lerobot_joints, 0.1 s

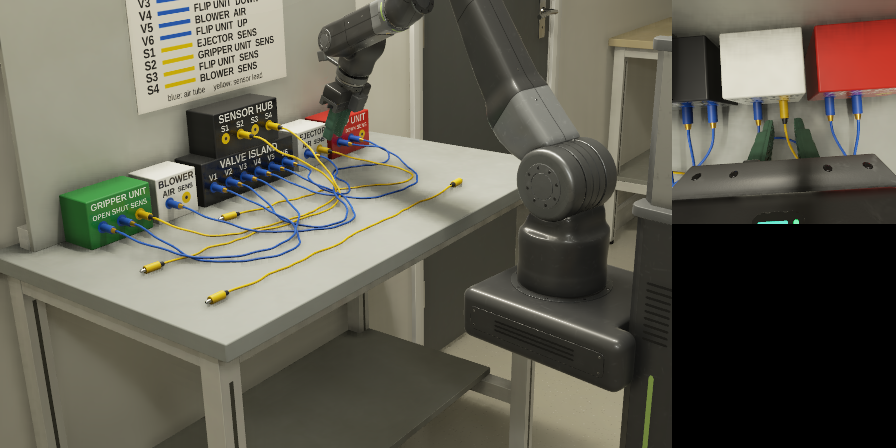R joints 5 46 65 8 46 -19, 728 -102 82, 39 7 -92, 16 -99 0, 26. Torso joints 406. Base. Camera -733 1213 589, 70 -63 -35, -68 -73 -4
{"j1.pos": 5.1, "j2.pos": 45.6, "j3.pos": 65.4, "j4.pos": 7.9, "j5.pos": 46.5, "j6.pos": -18.8, "grip.pos": 23, "t1.pos": 405.9, "forward.pos": 0.0, "left.pos": 0.0, "turn_left.pos": 0.0}

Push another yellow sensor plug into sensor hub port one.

{"j1.pos": 5.7, "j2.pos": 40.4, "j3.pos": 66.7, "j4.pos": 9.7, "j5.pos": 52.1, "j6.pos": -24.7, "grip.pos": 23, "t1.pos": 405.9, "forward.pos": 0.2, "left.pos": 0.0, "turn_left.pos": 0.0}
